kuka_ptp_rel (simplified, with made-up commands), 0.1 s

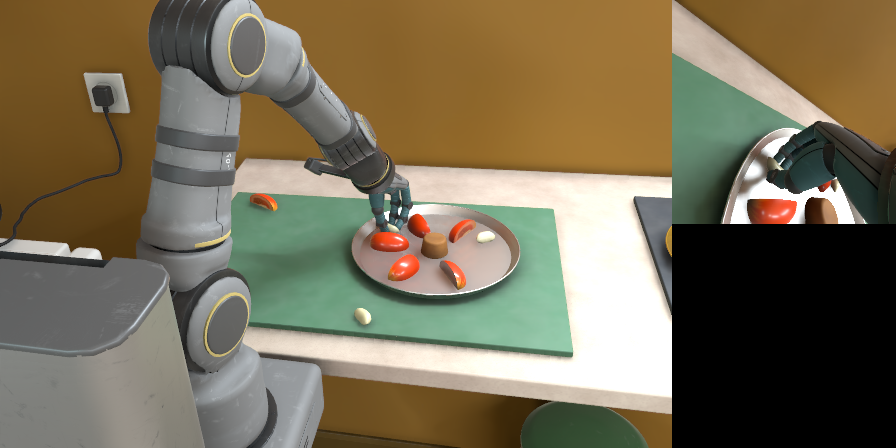R joints 20 13 2 123 -43 11 51, 477 -139 916, 1 0 -100, 88 -48 0, 9, tips 13 28 105, 18 50 105, 4 50 105. Torso joints 532. Base. Camera -423 -284 1461, 83 22 -51, 22 -97 -5

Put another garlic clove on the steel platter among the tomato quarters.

PTP_REL {A1 -0.06, A2 0.05, A3 -0.08, A4 0.01, A5 -0.12, A6 -0.05, A7 0.12}
GRIP(0.0)
